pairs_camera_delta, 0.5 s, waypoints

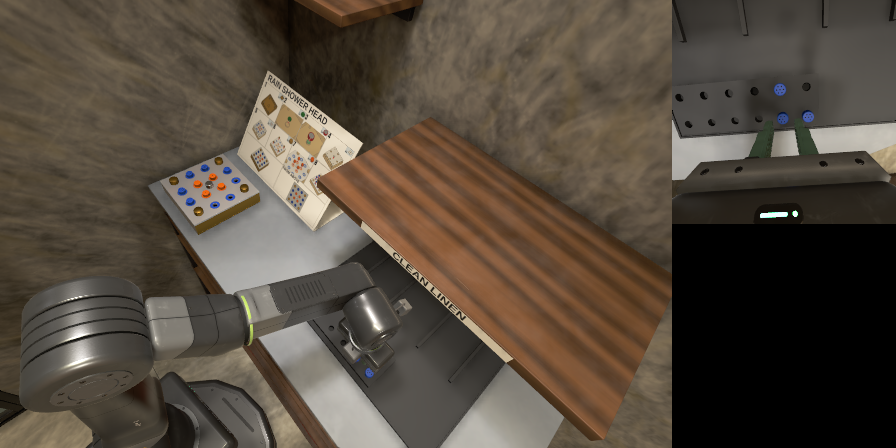R 53 279 716, -4 56 83, 65 64 -40, 30. Base. Camera 803, 10 -60 -79

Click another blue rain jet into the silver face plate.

position x=-6 y=+22 z=+30 | base forward=+0 left=+0 turn_left=+0.0
